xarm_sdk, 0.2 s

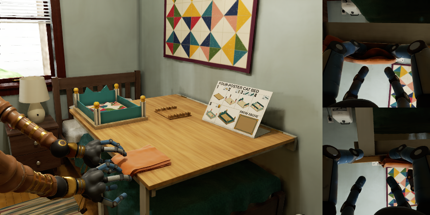R 582 -123 -1, 94 14 -30, 12 70 70, 85, tips 0 -52 179, 52 0 179, 0 52 179, -52 0 179. L 656 53 22, 93 -14 -33, -15 70 -70, 63, tips 0 42 179, 43 0 179, 0 -41 179, -44 0 179. Base. Camera 177 -1084 645, 51 81 -29, 85 -53 2
right.set_servo_cartesian([582.3, -123.5, -0.5, 113.4, 39.9, 114.2])
right.set_gripper_position(368)
right.move_thumb(0.0, -51.9, 178.7)
right.move_index(52.1, -0.1, 178.9)
right.move_middle(-0.1, 52.3, 178.5)
right.move_ring(-52.3, -0.3, 179.0)
left.set_servo_cartesian([656.1, 53.3, 22.0, -115.4, 39.3, -115.1])
left.set_gripper_position(276)
left.move_thumb(0.0, 42.2, 178.8)
left.move_index(43.4, 0.3, 179.3)
left.move_middle(0.4, -40.8, 179.2)
left.move_ring(-43.7, -0.4, 178.9)
base.move(0.0, 0.0, 0.0)

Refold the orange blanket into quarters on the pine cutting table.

right.set_servo_cartesian([582.3, -123.3, -0.5, 113.4, 39.8, 114.2])
right.set_gripper_position(369)
right.move_thumb(0.0, -52.7, 179.2)
right.move_index(52.4, -0.1, 179.0)
right.move_middle(-0.1, 52.6, 178.6)
right.move_ring(-52.6, -0.3, 179.0)
left.set_servo_cartesian([655.6, 55.5, 20.5, -115.0, 38.6, -116.2])
left.set_gripper_position(233)
left.move_thumb(0.0, 37.2, 178.8)
left.move_index(37.4, 0.3, 179.3)
left.move_middle(0.4, -34.8, 179.2)
left.move_ring(-38.7, -0.4, 178.8)
